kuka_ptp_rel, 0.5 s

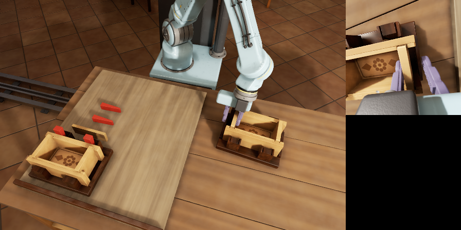R joints -44 26 -4 108 -35 41 56, 482 303 73, 35 -4 -94, -12 -99 0, 32. Torso joints 327. Camera 987 227 689, -60 -16 -78, -26 97 0

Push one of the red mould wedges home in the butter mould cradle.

PTP_REL {A1 0.11, A2 -0.82, A3 0.39, A4 -1.28, A5 0.11, A6 2.38, A7 -1.62}
GRIP(34.1)
